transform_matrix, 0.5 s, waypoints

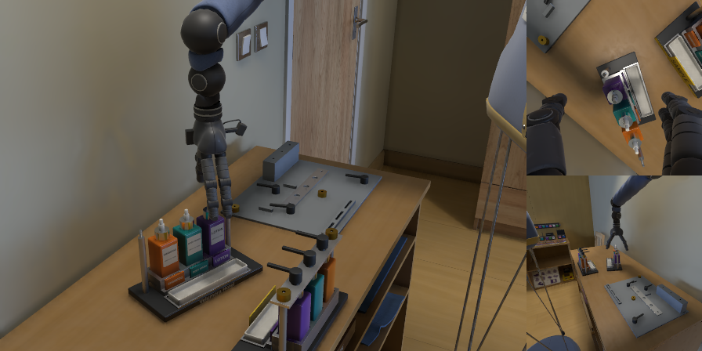R 758 -174 198, 0 0 -100, -26 96 0, 152, tips 0 -92 177, 15 90 178, -15 91 178. Base. Camera 705 1090 841, -5 -90 -43, -100 5 1
matrix: -0.965 -0.263 0.002 0.758 -0.263 0.965 -0.002 -0.174 -0.002 -0.002 -1.000 0.198; gripper: 0.152; thumb: 0.000 -0.092 0.177; index: 0.015 0.090 0.178; middle: -0.015 0.091 0.178
base: 0.000 0.000 0.000

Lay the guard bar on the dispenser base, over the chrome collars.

matrix: -0.965 -0.261 0.002 0.725 -0.261 0.965 -0.002 -0.222 -0.002 -0.002 -1.000 0.198; gripper: 0.121; thumb: 0.000 -0.074 0.177; index: 0.015 0.068 0.178; middle: -0.015 0.068 0.178
base: 0.000 0.000 0.001
